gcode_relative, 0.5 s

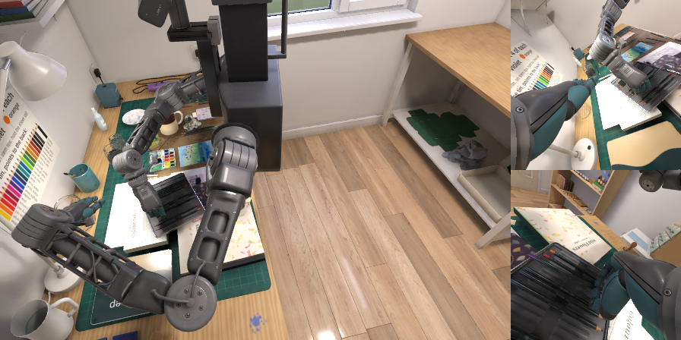R 344 167 821, -4 -2 -100, -52 85 0, 0, tips 18 37 106, 19 55 108, 7 45 63, -10 43 56. L 450 331 991, -1 0 -100, -35 94 0, 30, tips 56 -104 74, 27 -143 97, 4 -154 102, -18 -145 98. Base. Camera -42 733 1678, 4 -67 -75, -100 -1 -5

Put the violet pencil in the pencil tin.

T1 G91 G1 X2.3 Y0.8 Z-10.5 A0.1 B0.5 C0.5 S0.0
